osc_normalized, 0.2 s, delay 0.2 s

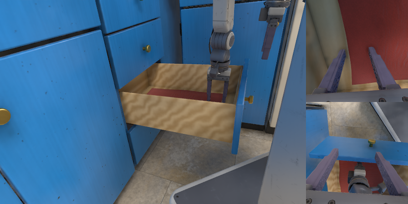R 472 -175 542, 6 5 -100, -70 71 -1, 78. L 565 -57 345, 3 3 -100, 71 71 5, 48. Camera -11 373 742, 85 -23 -48, -33 -94 -12

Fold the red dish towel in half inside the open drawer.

[0.000, 0.000, 0.000, 0.000, 0.000, 0.000, -0.94, -0.002, 0.000, -0.009, 0.000, 0.000, 0.000, -0.21]
